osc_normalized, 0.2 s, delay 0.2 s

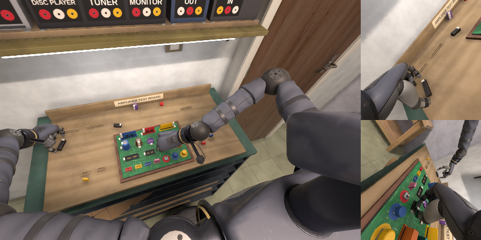R 435 124 53, 42 5 -90, -2 100 4, 9, tips 15 30 124, 15 62 125, 7 45 62, -10 43 56, -22 42 51. L 587 542 50, 3 -1 -100, -93 38 -3, 41, tips 15 -8 124, 15 -85 125, 6 -43 74, -10 -41 66, -21 -40 59. Camera 78 252 739, 55 -29 -78, -34 -93 11

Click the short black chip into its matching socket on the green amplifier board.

[-0.003, -0.003, -0.008, 0.000, 0.000, 0.000, 1.00, 0.000, 0.000, 0.000, 0.000, 0.000, 0.000, 0.000, 0.000, 0.000, 0.000, 0.000, 0.000, 0.000, 0.000, 0.000, 0.002, -0.002, -0.018, 0.000, 0.000, 0.000, 0.16, 0.000, 0.000, 0.000, 0.000, 0.000, 0.000, 0.000, 0.000, 0.000, 0.000, 0.000, 0.000, 0.000, 0.000, 0.000]
